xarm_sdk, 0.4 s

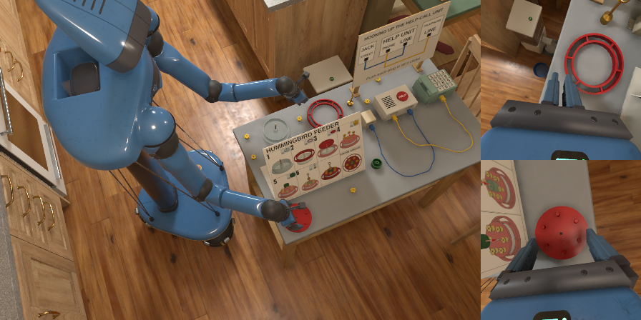R 494 -429 55, 43 8 -90, 19 -98 0, 94. L 675 94 82, 47 18 -86, 33 -95 -1, 13. Base. Camera 297 -891 1690, 2 42 -91, 98 -20 -7
right.set_servo_cartesian([493.8, -429.0, 54.8, -179.9, -26.1, 10.6])
right.set_gripper_position(850)
left.set_servo_cartesian([675.2, 93.8, 82.4, -179.0, -30.2, 18.6])
left.set_gripper_position(118)
base.move(0.0, 0.0, 0.0)

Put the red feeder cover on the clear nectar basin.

right.set_servo_cartesian([494.0, -429.1, 54.6, -179.8, -26.0, 10.6])
left.set_servo_cartesian([716.4, 99.1, 54.6, -179.8, -29.9, 30.0])
base.move(0.1, 0.2, 0.0)
